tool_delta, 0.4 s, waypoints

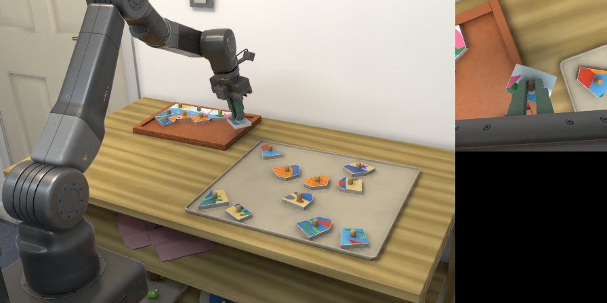R -2 598 1472, 18 97 18, 72 0 -70, 11. Base. Camera 683, -2 44 90, 100 5 0

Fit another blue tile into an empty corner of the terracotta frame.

R575432522514501448496 B500500500
